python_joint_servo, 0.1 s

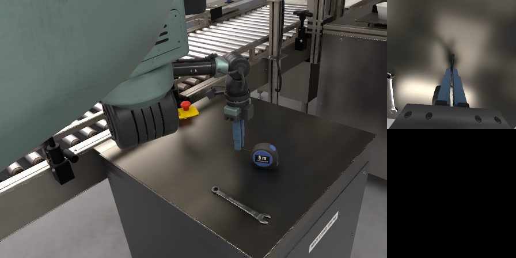R joints -71 83 99 104 -81 -83 49, 447 133 869, 0 0 -100, 99 13 0, 5. Torso joints 574. Camera -175 -388 1420, 56 65 -51, 71 -70 -10
arm.servo_j([-1.247, 1.446, 1.723, 1.808, -1.419, -1.454, 0.862])
arm.gripper.move(0.005)
torso.move(0.574)

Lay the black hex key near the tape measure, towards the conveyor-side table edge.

arm.servo_j([-1.277, 1.443, 1.728, 1.790, -1.408, -1.445, 0.908])
arm.gripper.move(0.000)
